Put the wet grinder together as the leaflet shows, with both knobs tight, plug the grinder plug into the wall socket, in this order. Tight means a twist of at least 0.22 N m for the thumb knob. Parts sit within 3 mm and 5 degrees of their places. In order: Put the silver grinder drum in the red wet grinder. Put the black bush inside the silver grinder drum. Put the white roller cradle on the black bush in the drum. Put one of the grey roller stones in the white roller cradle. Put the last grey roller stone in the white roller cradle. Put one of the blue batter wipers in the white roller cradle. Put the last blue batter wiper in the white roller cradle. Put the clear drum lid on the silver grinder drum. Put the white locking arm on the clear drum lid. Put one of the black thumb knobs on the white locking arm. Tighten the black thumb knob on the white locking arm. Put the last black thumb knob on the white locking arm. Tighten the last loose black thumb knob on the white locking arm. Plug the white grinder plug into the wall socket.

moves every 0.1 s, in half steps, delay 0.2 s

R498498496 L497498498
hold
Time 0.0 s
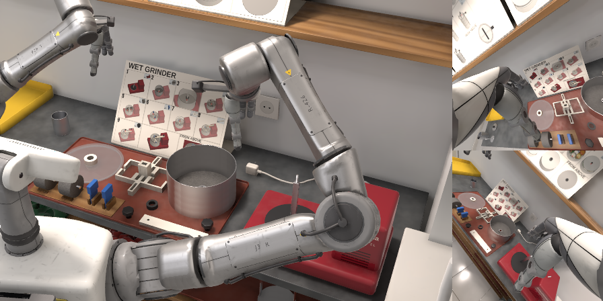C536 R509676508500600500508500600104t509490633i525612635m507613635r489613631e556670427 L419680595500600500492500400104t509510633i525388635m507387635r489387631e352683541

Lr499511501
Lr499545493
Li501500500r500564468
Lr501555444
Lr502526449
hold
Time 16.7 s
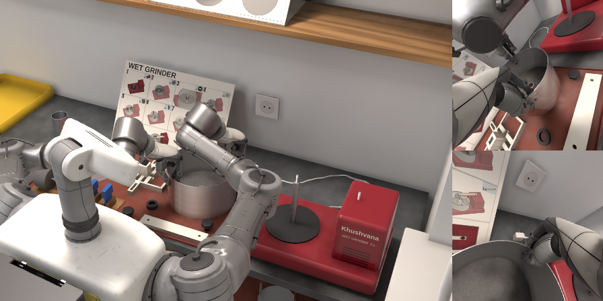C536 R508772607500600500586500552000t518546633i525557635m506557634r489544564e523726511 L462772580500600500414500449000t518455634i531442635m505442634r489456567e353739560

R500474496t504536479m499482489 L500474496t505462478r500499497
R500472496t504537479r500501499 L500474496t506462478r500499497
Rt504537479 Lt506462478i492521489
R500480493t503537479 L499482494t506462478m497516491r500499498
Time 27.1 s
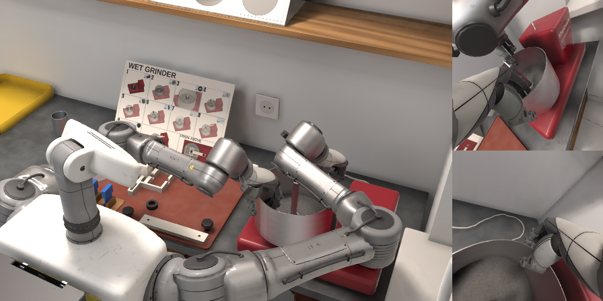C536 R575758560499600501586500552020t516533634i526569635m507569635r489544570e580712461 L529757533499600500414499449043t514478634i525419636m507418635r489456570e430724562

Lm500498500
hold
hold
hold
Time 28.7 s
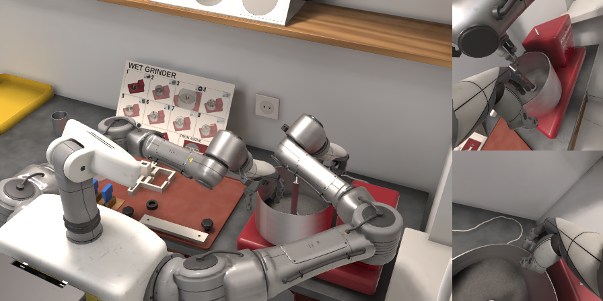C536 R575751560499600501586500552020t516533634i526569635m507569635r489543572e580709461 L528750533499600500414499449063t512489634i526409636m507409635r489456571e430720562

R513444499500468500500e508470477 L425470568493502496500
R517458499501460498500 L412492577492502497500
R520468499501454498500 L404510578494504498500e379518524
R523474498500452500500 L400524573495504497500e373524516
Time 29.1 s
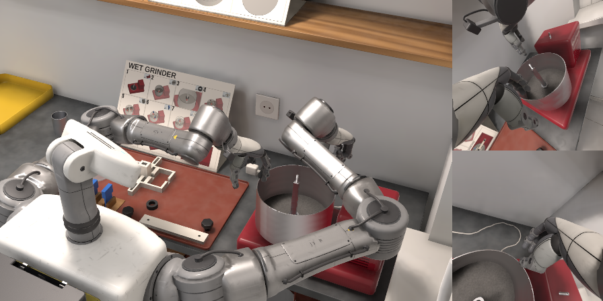C536 R577738560499600500577501564020t516533634i526569635m507569635r489543572e582702457 L517740544502600497413500450063t512489634i526409636m507409635r489456571e416716568

R524476496500450500500 L397534567493502496500
R524476496502450501500 L395542559492502497500
R525478497502450501500 L394550550492502497500
R524476499502450501500 L394556546492502497500
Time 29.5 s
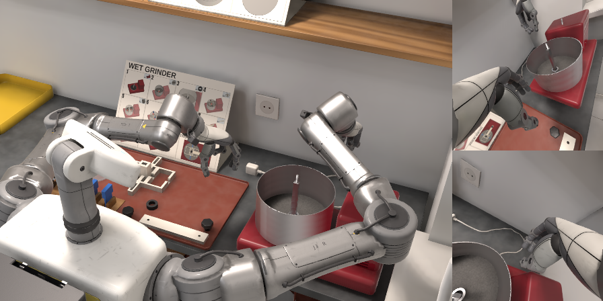C536 R582732560500600499550500587020t516533634i526569635m507569635r489543572e584699451 L497744559505600493412501452063t512489634i526409636m507409635r489456571e389722572

R524476499500450500500 L395562541492502497500
R525476497500452500500 L396562540494502498500
R524478496500452500500 L395564537494504498500
R524478496501450498500 L401564536495504497500
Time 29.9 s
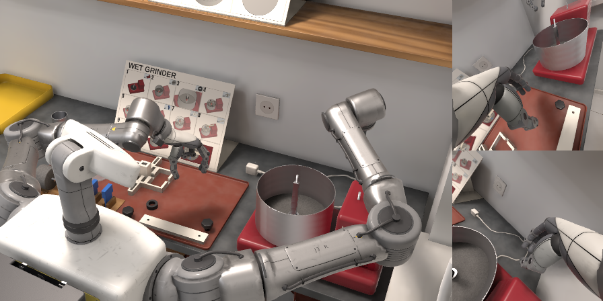C536 R588727560500600500515500599020t516533634i526569635m507569635r489543572e584698449 L475756569507599487411500454063t512489634i525409636m507409635r489456571e362728567

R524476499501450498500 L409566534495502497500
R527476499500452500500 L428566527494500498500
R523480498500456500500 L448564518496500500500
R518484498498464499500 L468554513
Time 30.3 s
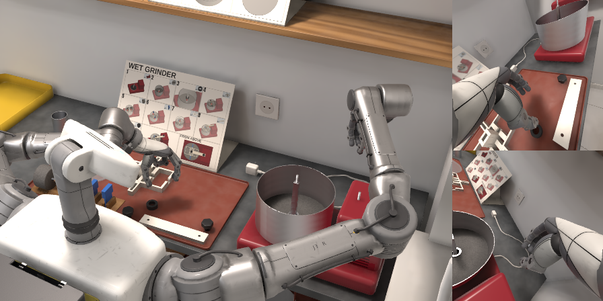C536 R594723560500600500479500598020t516533634i526569635m507569635r489543572e583697453 L454770577509598484410501456063t512489634i525409636m507409635r489456571e340730557

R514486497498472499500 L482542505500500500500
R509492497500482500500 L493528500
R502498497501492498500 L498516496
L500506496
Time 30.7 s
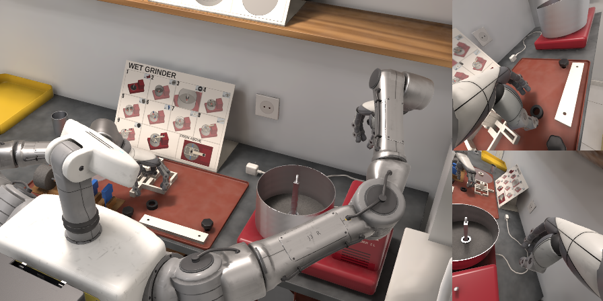C536 R598719560500600499453500588020t516533634i526569635m507569635r489543572e578694463 L446782581509598481410500456063t512489634i525409636m507409635r489456571e334733552

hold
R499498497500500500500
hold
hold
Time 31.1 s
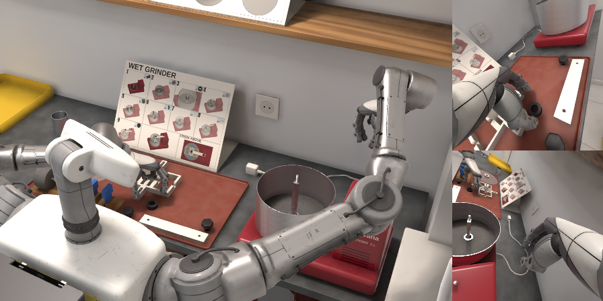C536 R598719560500600500449500586020t516533634i526569635m507569635r489543572e578694464 L446784580509598481410500456063t512489634i525409636m507409635r489456571e334735552

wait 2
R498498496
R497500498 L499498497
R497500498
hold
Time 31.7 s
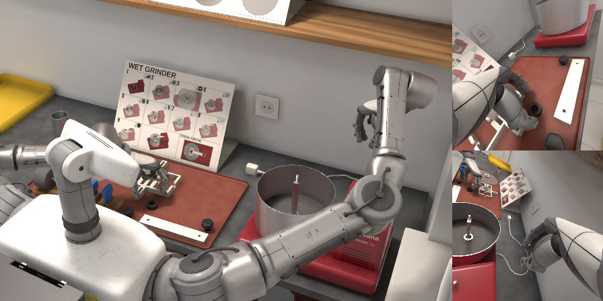C536 R598719560500600500449500586020t516533634i526569635m507569635r489543572e578694465 L446784580509598481410500456063t512489634i525409636m507409635r489456571e334735552

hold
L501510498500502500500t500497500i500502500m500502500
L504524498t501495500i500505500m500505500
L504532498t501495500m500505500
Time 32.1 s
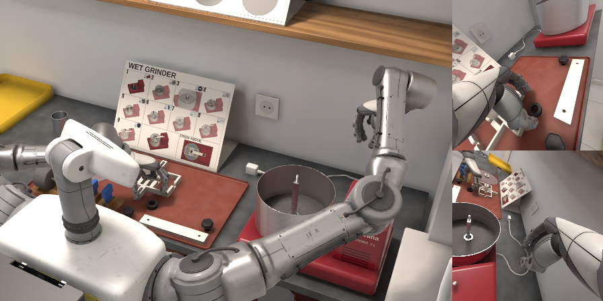C536 R598720560500600500449500586020t516533634i526569635m507569635r489543572e578694465 L446784580509598481410500456063t512489634i525409636m507409635r489456571e334735552

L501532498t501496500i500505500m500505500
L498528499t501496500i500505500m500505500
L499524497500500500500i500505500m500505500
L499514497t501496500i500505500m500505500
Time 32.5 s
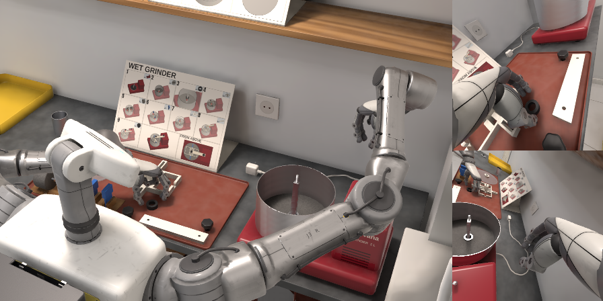C536 R598720560500600500449500586020t516533634i526569635m507569635r489543572e578694465 L447791580509598481410500457052t513483634i525415636m507415635r489456571e335739551

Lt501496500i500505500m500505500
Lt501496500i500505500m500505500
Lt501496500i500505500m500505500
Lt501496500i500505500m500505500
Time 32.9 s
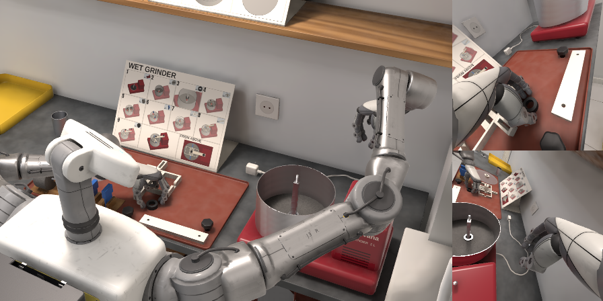C536 R598720560500600500449500586020t516533634i526569635m507569635r489543572e578694465 L447794580509598481410500457041t514479634i525421636m507421635r489456571e335741551

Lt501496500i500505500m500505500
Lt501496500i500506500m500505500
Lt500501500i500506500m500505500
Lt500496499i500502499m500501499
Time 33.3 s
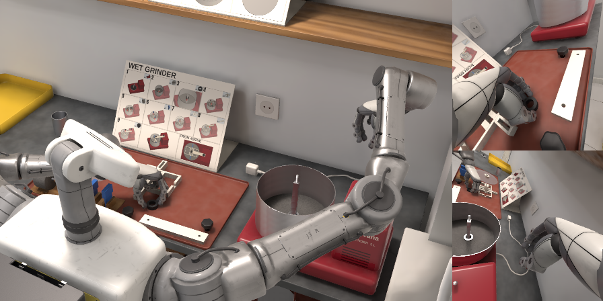C536 R598720560500600500449500586020t516533634i526569635m507569635r489543572e578694465 L447794580509598481410500457032t514475634i526427636m507427635r489456571e335741551

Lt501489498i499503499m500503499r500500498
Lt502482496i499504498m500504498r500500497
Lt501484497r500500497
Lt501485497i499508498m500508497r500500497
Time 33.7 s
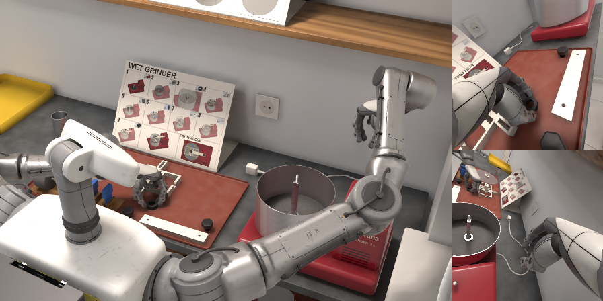C536 R598720560500600500449500586020t516533634i526569635m507569635r489543572e578694465 L447794580509598481410500457030t514474634i526428636m507428635r489456570e335741551

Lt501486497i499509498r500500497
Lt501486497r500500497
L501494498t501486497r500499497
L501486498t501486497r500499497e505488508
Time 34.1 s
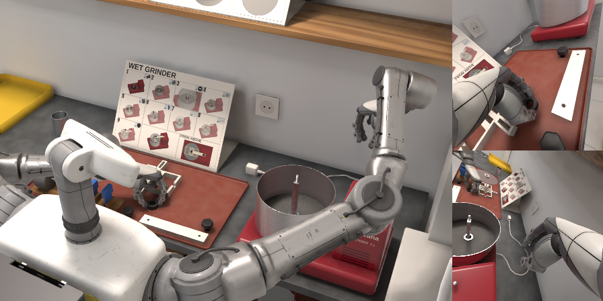C536 R598720560500600500449500586020t516533634i526569635m507569635r489543572e578694465 L447794580509598481410500457029t515473634i526429635m507428635r489456566e335741551

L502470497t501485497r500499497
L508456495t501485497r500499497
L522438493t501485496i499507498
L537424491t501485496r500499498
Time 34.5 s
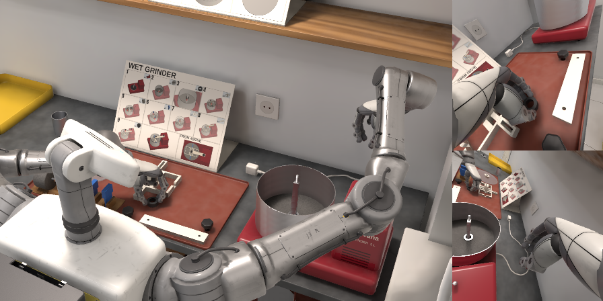C536 R598720560500600500449500586020t516533634i526569635m507569635r489543572e578694465 L448790580509598481410500457029t515474634i526429635m507429635r489455562e335738552

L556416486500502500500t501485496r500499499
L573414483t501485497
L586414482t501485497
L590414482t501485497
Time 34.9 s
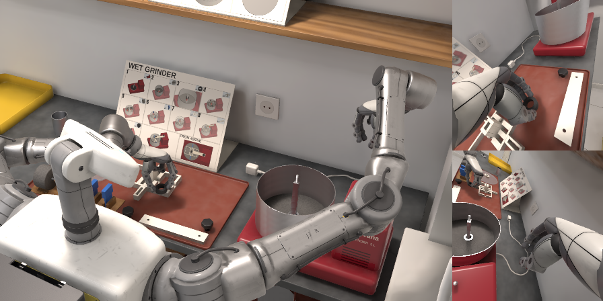C536 R598720560500600500449500586020t516533634i526569635m507569635r489543572e578694465 L457774578509598481410500457029t515474634i526429635m507428635r489454560e341733557

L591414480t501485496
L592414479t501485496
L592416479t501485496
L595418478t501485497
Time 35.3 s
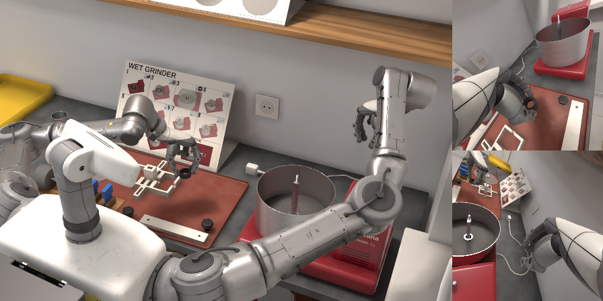C536 R598720560500600500449500586020t516533634i526569635m507569635r489543572e578694465 L476756575508598481409500458029t515474634i526429635m507428635r489454560e360729566

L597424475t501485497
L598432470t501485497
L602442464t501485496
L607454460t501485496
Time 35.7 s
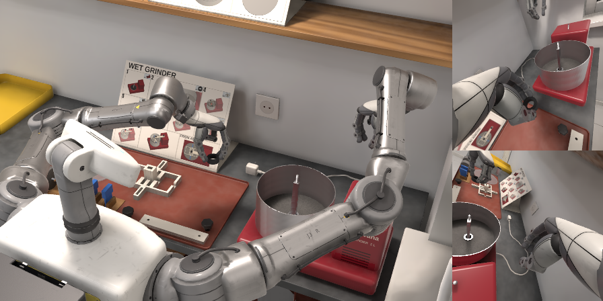C536 R599720560500600500449500586020t516533634i526569635m507569635r489543572e578694464 L497740570508598481409499458029t515474634i526429635m507429635r489454560e383721571

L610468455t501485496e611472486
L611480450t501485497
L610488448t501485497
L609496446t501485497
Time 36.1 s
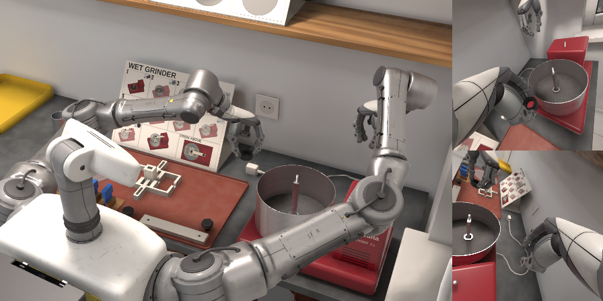C536 R599720560500600500449500586020t516533634i526569635m507569635r489543572e578694464 L521731561508598480409499458029t515473634i526429635m507428635r489454560e407713571

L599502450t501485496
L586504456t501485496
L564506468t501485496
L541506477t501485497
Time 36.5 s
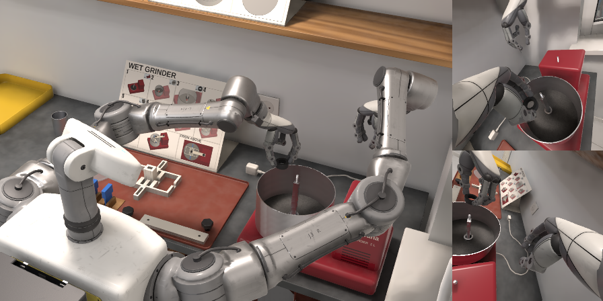C536 R599720560500600500449500586020t516533634i526569635m507569635r489543572e578694464 L544731550508598481409499458029t515473634i526429635m507428635r489454560e430709563

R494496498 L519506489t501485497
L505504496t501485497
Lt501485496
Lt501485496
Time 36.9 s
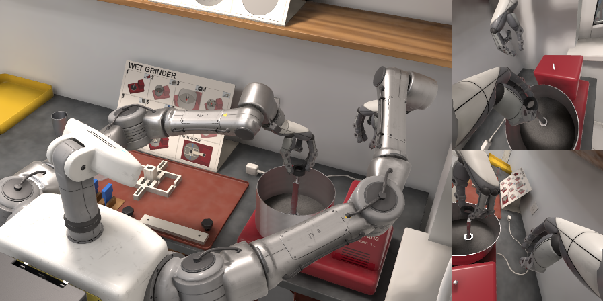C536 R599720560500600500449500586020t516533634i526569635m507569635r489543572e578694464 L553732546508598481409499458029t515474634i526429635m507429635r489454560e440709558

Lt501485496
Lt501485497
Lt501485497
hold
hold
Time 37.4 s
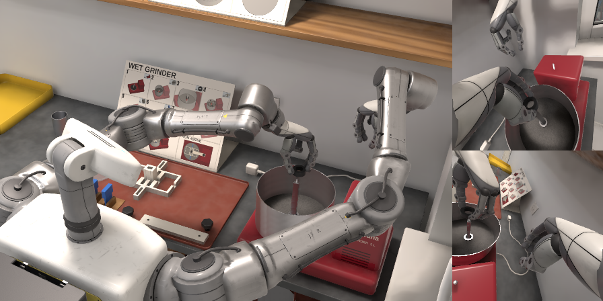C536 R599720560500600500449500586020t516533634i526569635m507569635r489543572e578694464 L553732546509598481409500458029t515474634i526429635m507429635r489454560e440710558

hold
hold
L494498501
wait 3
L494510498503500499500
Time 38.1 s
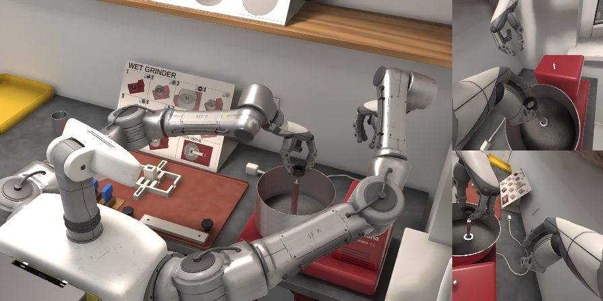C536 R599720560500600500449500586020t516533634i526569635m507569635r489543572e578694464 L552733547509598481409500458029t515474634i526429635m507429635r489454560e440710558

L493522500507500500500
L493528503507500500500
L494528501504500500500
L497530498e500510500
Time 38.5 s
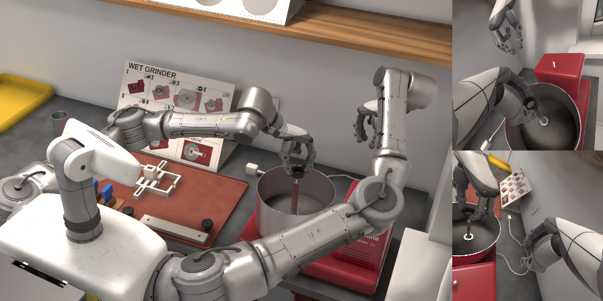C536 R599720560500600500449500586020t516533634i526569635m507569635r489543572e578694464 L552735547509598483410501457029t515474634i526429635m507429635r489454560e439711558

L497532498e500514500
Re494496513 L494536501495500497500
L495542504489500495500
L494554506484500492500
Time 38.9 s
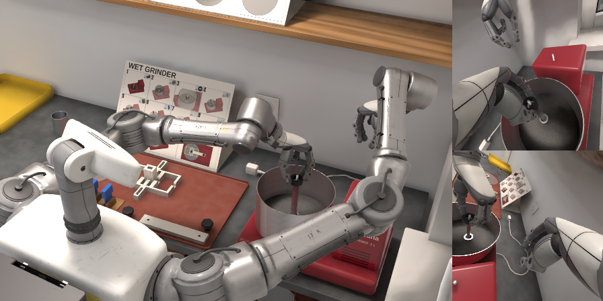C536 R599720560500600500449500586020t516533634i526569635m507569635r489543572e578694464 L552742547508599485409501458029t515474634i526429635m507429635r489454560e438714559

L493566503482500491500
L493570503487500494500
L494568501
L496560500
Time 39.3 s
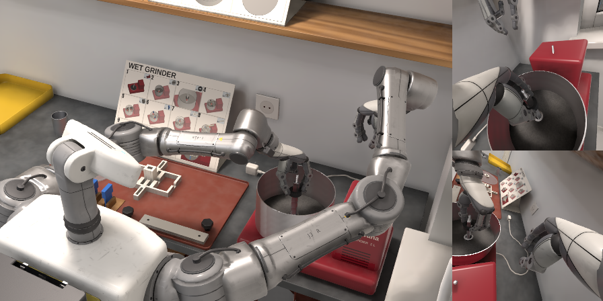C536 R599720560500600500449500586020t516533634i526569635m507569635r489543572e578694464 L552753547513596475409501458029t515473634i526429635m507428635r489454560e434725559

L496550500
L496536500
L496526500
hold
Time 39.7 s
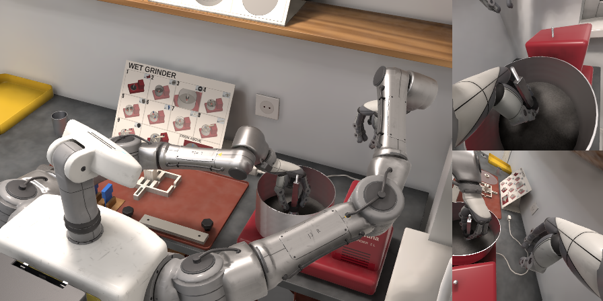C536 R599720560500600500449500586020t516533634i526569635m507569635r489543572e578694464 L551766547514595473409501458028t515473634i526428635m507428635r489454560e433734558

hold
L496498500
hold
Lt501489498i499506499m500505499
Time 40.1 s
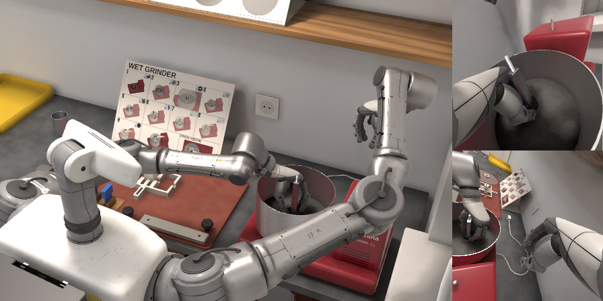C536 R599720560500600500449500586020t516533634i526569635m507569635r489543572e578694464 L551770547514595473409501458028t515473634i526428635m507428635r489454560e433736557

Lt500496499i500502499m500502499
L496496502t500501500i500499500m500500499
Lm500500499
Lt500501500i500499500m500499500
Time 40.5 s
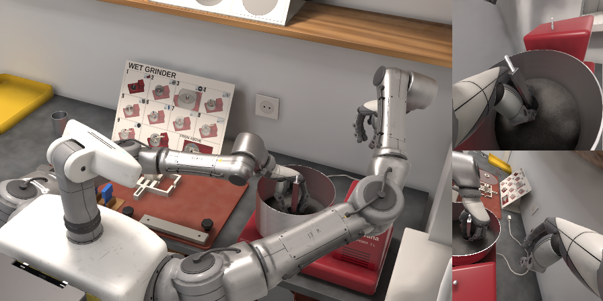C536 R599720560500600500449500586020t516533634i526569635m507569635r489543572e578694464 L551770547514595473409501458029t515473634i526428636m507428636r489454560e433736557

Lt500501500
L497498498t500503500i500497500m500497501
Lt499506500i499492500m500493500r500501503
Lt499508500i499489500m500490500r500501506
